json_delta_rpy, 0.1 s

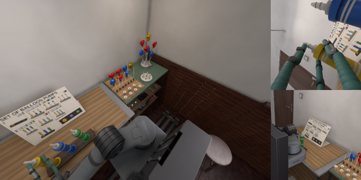R 379 512 207, 87 2 49, 26 -87 -43, 57. Base. Camera -6 116 847, 45 -44 -78, -70 -71 0

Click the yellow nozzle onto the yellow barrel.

{"arm": {"position": {"x": -1.4, "y": -3.6, "z": 2.1}, "rotation": {"roll": 0.1, "pitch": 0.9, "yaw": -0.4}, "grip": 0.38}}
